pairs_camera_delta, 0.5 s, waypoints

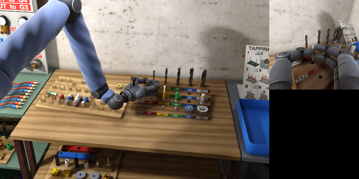R 92 -37 1683, 69 -36 63, 73 39 -57, 3, tips 0 -14 159, 15 11 160, -15 12 160. Base. Camera 967, 1 -85 -53

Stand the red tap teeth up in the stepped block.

position x=+3 y=+7 z=+6 rotation rx=+0.1 ry=+1.0 rz=-1.7 grip=-3 thumb thumb_x=+0 thumb_y=+8 thumb_z=-6 index index_x=+0 index_y=-6 index_z=-4 middle middle_x=+0 middle_y=-6 middle_z=-3 | base forward=+0 left=+0 turn_left=+0.0
